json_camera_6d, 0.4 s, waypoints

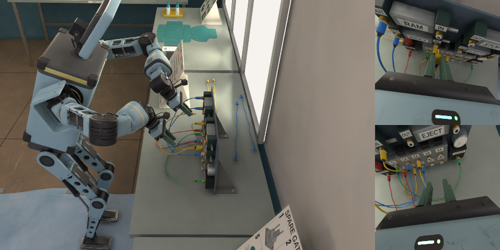R -67 72 1587, 64 62 46, 0 60 -80, 26. L 8 -60 1660, 64 61 48, 1 61 -79, 12. Base. Camera 1218, 1 -80 -61
{"right": {"position": [-0.067, 0.072, 1.587], "rotation": [0.772, -0.509, -0.381, 0.001, 0.600, -0.800], "gripper": 0.026}, "left": {"position": [0.008, -0.060, 1.660], "rotation": [0.772, -0.510, -0.380, 0.012, 0.608, -0.794], "gripper": 0.012}, "base": [0.000, 0.000, 0.000]}

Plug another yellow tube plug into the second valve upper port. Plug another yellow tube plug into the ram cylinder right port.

{"right": {"position": [-0.067, 0.072, 1.587], "rotation": [0.772, -0.509, -0.381, 0.001, 0.600, -0.800], "gripper": 0.026}, "left": {"position": [0.024, -0.065, 1.664], "rotation": [0.772, -0.511, -0.379, 0.012, 0.608, -0.794], "gripper": 0.000}, "base": [0.000, 0.000, 0.000]}
